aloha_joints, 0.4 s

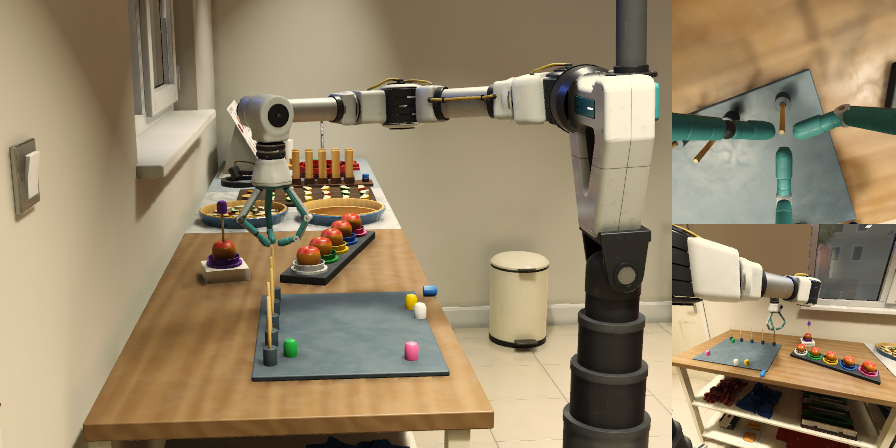R joints 86 39 -82 70 -96 92 -9, 644 -208 911, 0 0 -100, -77 -64 0, 18, tips 0 -16 168, 13 8 167, -13 8 167. Torso joints 339. Base. Camera 571 1597 1379, -3 -98 -22, -100 3 -1
[1.509, 0.674, -1.437, 1.224, -1.677, 1.603, -0.154, 0.10, 0.000, -0.016, 0.168, 0.013, 0.008, 0.167, -0.013, 0.008, 0.167, 0.339, 0.000, 0.000, 0.000]

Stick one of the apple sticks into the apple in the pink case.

[1.447, 0.667, -1.468, 1.204, -1.699, 1.517, -0.163, 0.07, 0.000, -0.012, 0.167, 0.011, 0.007, 0.167, -0.011, 0.007, 0.167, 0.339, 0.000, 0.000, 0.000]
